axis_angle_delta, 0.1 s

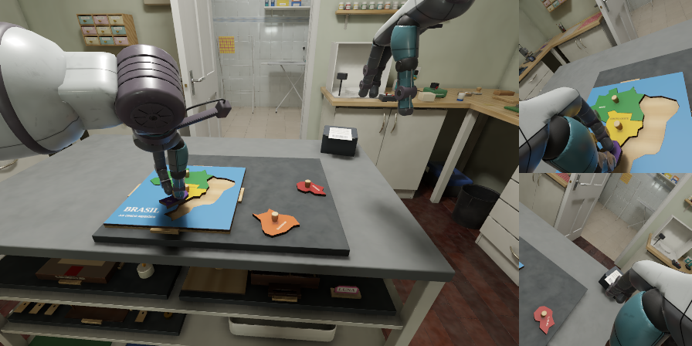R 724 -262 278, 0 0 -100, 100 0 0, 119, tips 21 -14 152, 30 130 154, 6 130 155. L 707 154 91, -1 -2 -100, -88 -47 1, 2, tips 23 -49 153, 30 -72 152, 5 -71 150. Camera 269 -5 373, 87 -4 -49, -4 -100 0

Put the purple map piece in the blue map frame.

right position: 0.0 0.1 0.1
left position: -0.4 -0.2 -1.1; rotation: 0.25 0.45 0.86 2.0; gripper: 0.0; thumb: -0.1 -1.1 -0.4; index: 0.0 0.6 -0.2; middle: 0.1 0.5 -0.3
